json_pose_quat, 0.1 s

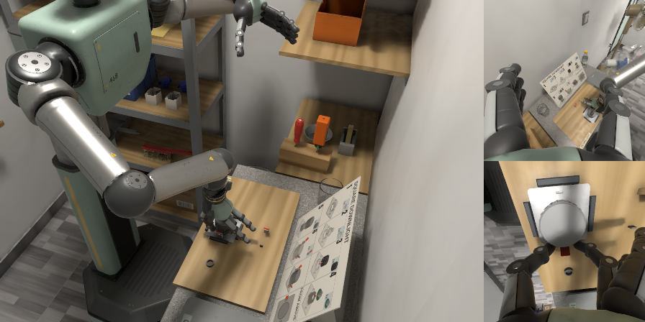R 452 -84 58, 6 1 -100, 100 8 6, 29, tips 0 -24 145, 23 102 129, 0 23 147, -23 99 132. L 493 131 601, 69 -60 -41, -70 -69 -16, 126, tips 0 76 145, 23 -74 147, 0 -74 147, -23 -74 147. Camera 799 -782 1085, -27 68 -69, 92 39 2
{"right": {"position": [0.452, -0.084, 0.058], "rotation": [0.019, 0.678, 0.734, 0.024], "gripper": 0.029, "thumb": [0.000, -0.024, 0.145], "index": [0.023, 0.102, 0.129], "middle": [0.000, 0.023, 0.147], "ring": [-0.023, 0.099, 0.132]}, "left": {"position": [0.493, 0.131, 0.601], "rotation": [0.146, 0.757, -0.364, 0.523], "gripper": 0.126, "thumb": [0.000, 0.076, 0.145], "index": [0.023, -0.074, 0.147], "middle": [0.000, -0.074, 0.147], "ring": [-0.023, -0.074, 0.147]}}

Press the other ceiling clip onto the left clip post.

{"right": {"position": [0.463, -0.078, 0.090], "rotation": [0.019, 0.678, 0.734, 0.023], "gripper": 0.031, "thumb": [0.000, -0.025, 0.145], "middle": [0.000, 0.024, 0.147], "ring": [-0.023, 0.102, 0.130]}, "left": {"rotation": [0.145, 0.757, -0.364, 0.523]}}
